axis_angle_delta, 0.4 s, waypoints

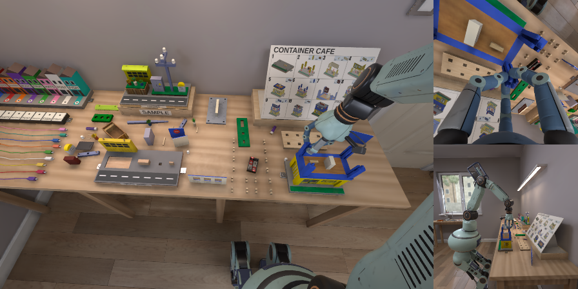R 383 -84 929, 0 15 -99, 2 99 15, 7, tips 0 -3 144, 14 6 146, -15 8 145. Base. Camera 45 213 1448, 54 2 -84, 4 -100 0

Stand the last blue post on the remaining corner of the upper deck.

position: 0.0 0.1 -1.1; rotation: -0.75 0.66 -0.02 0.7; gripper: 0.0; thumb: 0.0 0.8 -0.4; index: -2.3 -0.7 -1.3; middle: 2.2 -0.8 -1.2
base: 0.0 0.0 0.0
